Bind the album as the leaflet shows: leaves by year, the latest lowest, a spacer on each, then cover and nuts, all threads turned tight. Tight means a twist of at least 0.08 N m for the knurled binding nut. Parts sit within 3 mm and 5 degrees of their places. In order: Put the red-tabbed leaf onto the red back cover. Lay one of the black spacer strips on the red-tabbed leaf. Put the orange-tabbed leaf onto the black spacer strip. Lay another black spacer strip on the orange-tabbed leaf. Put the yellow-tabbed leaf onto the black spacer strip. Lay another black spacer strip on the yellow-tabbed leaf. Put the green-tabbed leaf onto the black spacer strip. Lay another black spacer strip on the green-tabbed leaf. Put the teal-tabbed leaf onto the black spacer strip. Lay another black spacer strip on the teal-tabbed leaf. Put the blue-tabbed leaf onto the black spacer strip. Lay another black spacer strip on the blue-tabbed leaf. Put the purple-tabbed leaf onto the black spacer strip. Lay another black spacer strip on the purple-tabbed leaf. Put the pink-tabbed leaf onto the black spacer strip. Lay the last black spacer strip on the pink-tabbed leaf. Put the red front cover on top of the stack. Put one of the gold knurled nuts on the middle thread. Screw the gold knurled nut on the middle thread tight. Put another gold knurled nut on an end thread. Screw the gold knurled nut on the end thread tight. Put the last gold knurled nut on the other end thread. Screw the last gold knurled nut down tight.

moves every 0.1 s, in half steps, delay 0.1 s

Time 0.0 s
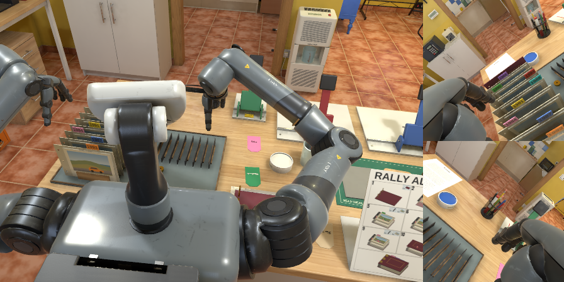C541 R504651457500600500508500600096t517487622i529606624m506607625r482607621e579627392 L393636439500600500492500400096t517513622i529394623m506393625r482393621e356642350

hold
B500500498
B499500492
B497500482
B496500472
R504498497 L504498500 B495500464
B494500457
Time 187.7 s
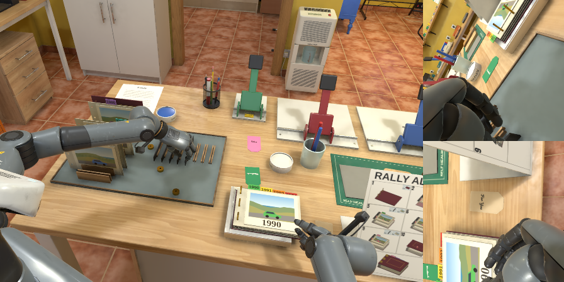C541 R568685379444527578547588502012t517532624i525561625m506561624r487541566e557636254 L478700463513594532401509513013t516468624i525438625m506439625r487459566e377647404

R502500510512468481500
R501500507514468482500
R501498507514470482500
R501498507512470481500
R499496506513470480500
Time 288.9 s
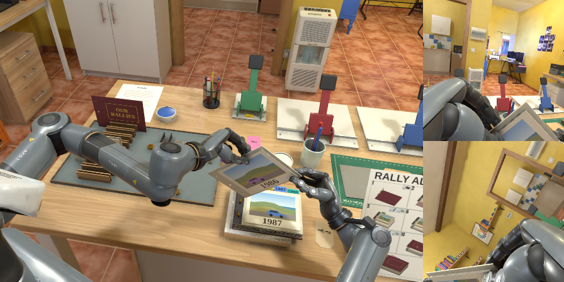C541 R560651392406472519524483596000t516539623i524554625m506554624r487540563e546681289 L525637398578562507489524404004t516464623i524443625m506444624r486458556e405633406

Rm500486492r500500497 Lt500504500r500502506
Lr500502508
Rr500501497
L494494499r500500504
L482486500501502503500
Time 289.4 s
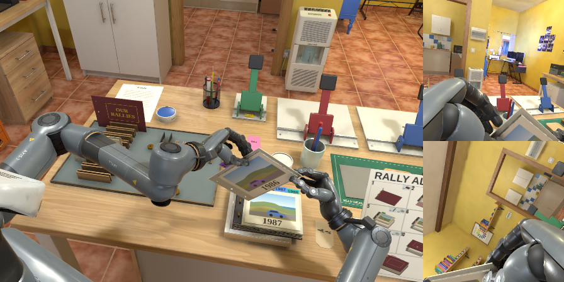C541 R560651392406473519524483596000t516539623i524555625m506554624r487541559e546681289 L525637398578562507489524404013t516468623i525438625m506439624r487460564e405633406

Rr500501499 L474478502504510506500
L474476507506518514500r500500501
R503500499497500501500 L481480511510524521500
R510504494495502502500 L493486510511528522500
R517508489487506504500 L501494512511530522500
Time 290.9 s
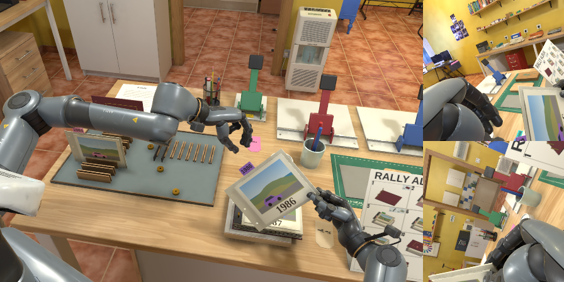C541 R571656381416479551541537583000t516539623i524555625m506554624r487542557e552667260 L522634405538592488421526445014t516468623i525438625m506439625r487460567e396616405

R505514478468514510500 L503510515516532513500
R502516479468514510500e506426458 L503510515516532513500
R502518479469516509500 L502512517517534511500
R501518480469516509500 L501516516518534509500
R498518481469516509500 L501520516518532509500
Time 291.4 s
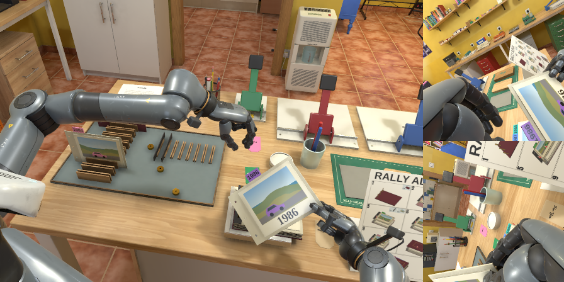C541 R572661376427489567547563562000t516539623i524555625m506554624r487542557e553649247 L523637409525596493406523476014t516468623i525438625m506439625r487460567e400616405

R498520483469516511500 L502524517518532509500
R497522487469516511500 L504526518518532509500
R498522495471518512500 L504530518520532510500
R498522499475520514500 L504534518520532510500
R497522505476522517500 L504536518520532510500
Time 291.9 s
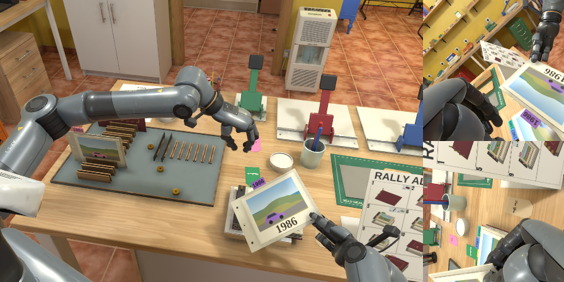C541 R572667373439503579547582534000t516539623i524555625m506554624r487542557e552628245 L523644414517598504402517509014t516468623i525438625m506439625r487460567e406619405

R500520513479524519500 L506538519520530508500
R500518522483526520500 L506542519522530509500
R497520532486526522500 L506544519522530509500
R497524541491528522500 L507546517522530509500
R496528543494528521500 L506546519522528509500e523508494
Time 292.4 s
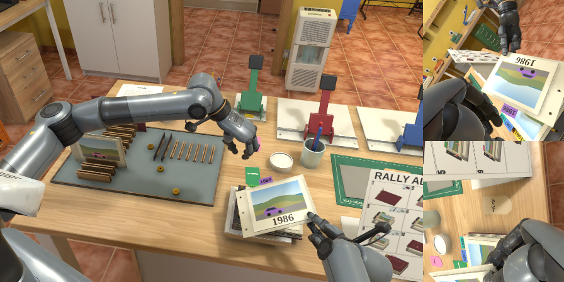C541 R573673378456508590536593509000t516539623i524554625m506554624r487542557e554625249 L525655420512597519408504539014t516468623i525438625m506439625r487460567e413624404

R494532538494524520500 L505540516519522507500e516506495
R495534527495518513500 L504526509512516504500e515504497
R497530514498512508500 L502516505505510503500e506502496
R499520506 L500506500504504502500e501500498
R500510500 Le500502500
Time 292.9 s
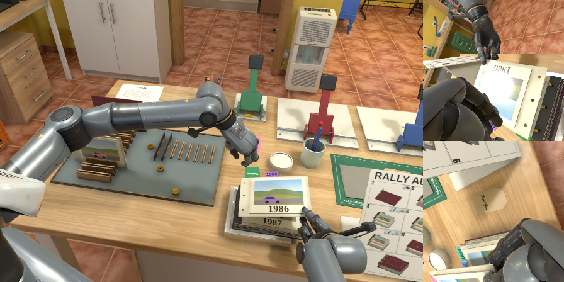C541 R572681387473508596522597499000t516539623i524554625m506554624r487542557e557636255 L526665424512595530417493555014t516468623i525438625m506439625r487460567e418625403

L500498500
hold
R500500500
hold
R497500501 L498500499
R496502500499500502500
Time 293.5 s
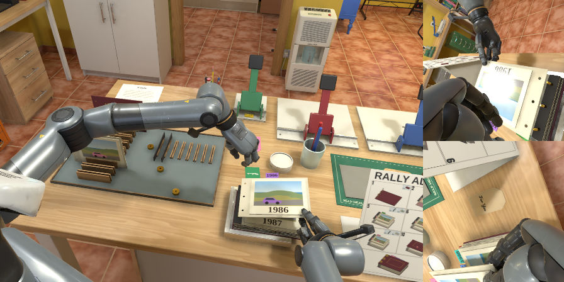C541 R573683387473507596522598499000t516539623i524554625m506554624r487542557e557637255 L526665424511594531417492555014t516468623i525438625m506439625r487460567e418626403

R493506501499502502500
R490510502501502503500
R490510502501502503500
R495510502
R497510501499500502500
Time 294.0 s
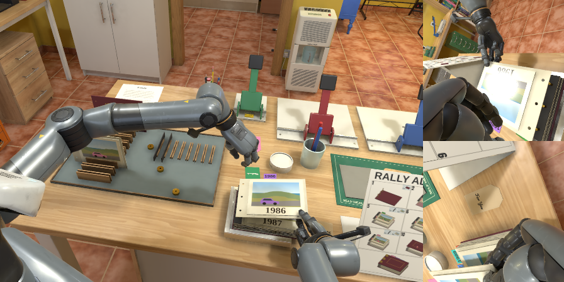C541 R571685387474507596521598498000t516539623i524554625m506554624r487542557e557638255 L526665424511594531417492555014t516468623i525438625m506439625r487460567e418626403

R500510500
R500512500
R498514499
R498516499t506531485i498481491m500487493r500501499
R500516500
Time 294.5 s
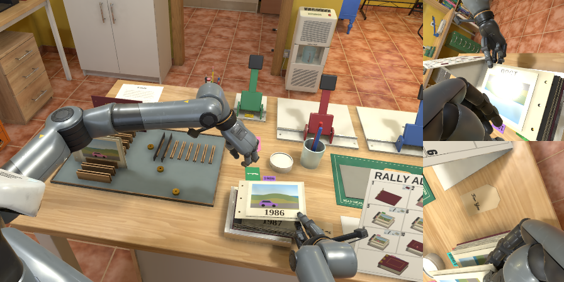C541 R570688387474508596520598497000t516539623i524554625m506554624r487542557e558640256 L526665424511594531417492555014t516468623i525438625m506439625r487460567e418626403

R500510500
hold
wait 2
R500500500
L497500501
R500500500500500496500 L489506508498496499500
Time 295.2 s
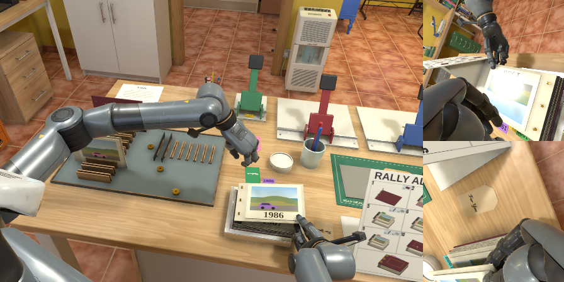C541 R570691387474508596520598497000t517539623i524554625m506554624r486543556e558642256 L526665424511594531417492555014t516468623i525438625m506439625r487460567e418626403

R498500499501500494500t504524490i499485494m500490495 L473512518499492497500
R498498499500500496500t501508497i500495498m500497498 L450524531499488497500
R497496501t500499500i500501500m500501500 L432532546497482496500
R497494501t500499500i500501500m500501500 L421540554497480496500e418516514
R497494501t500499500i500502500m500502500 L418544555498480495500e420516511
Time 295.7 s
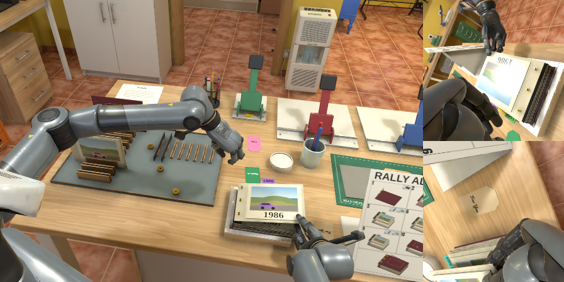C541 R570690387475509596523597497002t517537623i524556625m506555624r486543556e558642256 L514671432510595531411495545014t516468623i525438625m506439625r487460567e407629406

R498498499490502502500t500499500i500502500m500502500 L418546555498480495500e423518505
R499504497481502502500t500495500i501506500m500506500r500499502 L418546555500480496500e426514500
R501508498474502502500i501506499m500505500r500499505 L416542554500484496500
R498512495470502502500t500497500i500503499r500499505 L413540552499486497500
R496512482477502502500i500501499r500499505 L410536553499486497500
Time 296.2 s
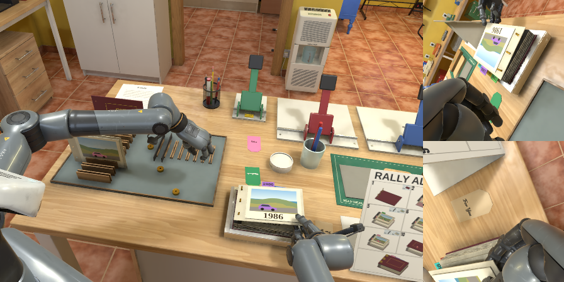C541 R570692387476523594521596482013t517532624i525563625m506561624r487542559e558641258 L491683446508594532404499529014t516468623i525438625m506439625r487460567e386633407

R496512473487502500500r500499505 L412534549500486496500
R495510470i500499500r500499505 L410534548497488496500
R495506475 L410534548497488496500e447500484
R496494478499500502500 L414538548499488497500
R496476478i500499500 L425542545499490497500
